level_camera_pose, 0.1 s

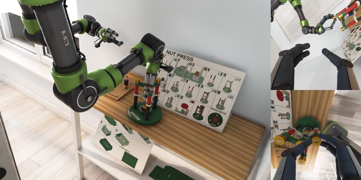R 106 570 900, -1 100 -1, -33 -1 -94, 17, tips 0 -17 144, 12 16 146, -12 17 146. L -59 451 1144, 58 -15 -80, 61 73 30, 32, tips 0 25 146, 12 -24 147, -12 -24 147. Base. Camera 770, 4 55 84, 100 -7 0
R526642475499600499467499406017t500500500i500500500m500500500 L485613536558485420561573530032t500500500i500500500m500500500 B500500500

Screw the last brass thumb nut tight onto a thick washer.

R526642475500600500450500414002t500514494i500490496m500490496
